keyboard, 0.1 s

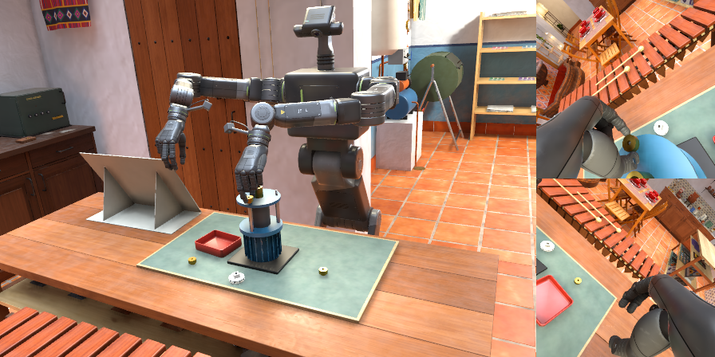R -321 403 1349, 0 100 0, -33 0 -94, 41, tips 15 19 124, 24 75 126, 6 75 125, -10 40 66, -22 39 59. L -87 445 1132, 1 100 0, 39 0 92, 14, tips 14 -26 124, 15 -67 126, 6 -45 64, -9 -42 57, -22 -42 51. Base. Camera 1519, -2 33 94, 100 7 0

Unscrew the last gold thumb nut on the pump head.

L> e10 z3 thumb 0 -1 0 middle 0 0 1 ring 0 1 1 little 0 1 1
